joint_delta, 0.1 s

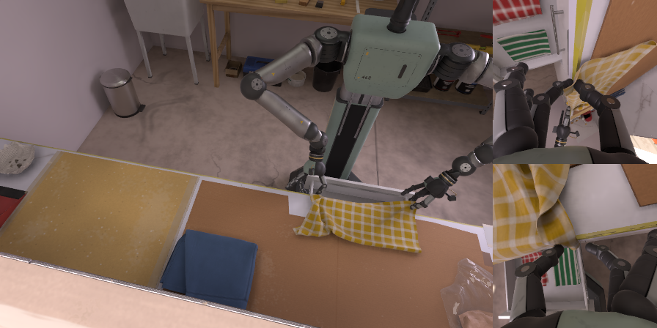R joints 81 47 -126 126 -26 -59 -124, 468 -171 845, 59 8 -80, -6 -99 -14, 34, tips 0 -27 145, 23 103 129, 0 25 146, -23 102 129. L joints 78 78 -117 122 -18 -9 -69, 458 238 883, 41 -49 -77, 89 2 46, 0, tips 0 7 145, 23 -77 145, 0 -9 148, -23 -77 146. Torso joints 788. Base. Camera 1230 -285 1979, -59 -14 -79, -23 97 1

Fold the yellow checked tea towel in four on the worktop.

R500500500500500500500492t500506500i500501499m500495500r500500500 Lt500488495i500500500m500521490r500500500 B500500500
